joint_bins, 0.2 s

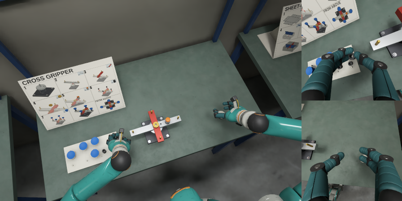R joints 128 98 -123 133 -117 47 -25, 466 -301 170, 62 8 -78, 13 -99 0, 36, tips 0 -27 146, 12 26 146, -12 26 147. L joints 55 53 -35 128 -138 99 -51, 491 188 119, 60 0 -80, -34 -90 -26, 6, tips 0 14 145, 12 -4 145, -12 -14 147. Torso joints 476. Base. Camera 198 133 1108, 39 -13 -91, -30 -95 1

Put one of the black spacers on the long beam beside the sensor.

128 128 128 128 128 128 128 74 128 128 128 128 128 128 128 128 128 150 118 110 127 134 127 132 0 128 128 128 128 128 128 128 128 128 128 128 128 128
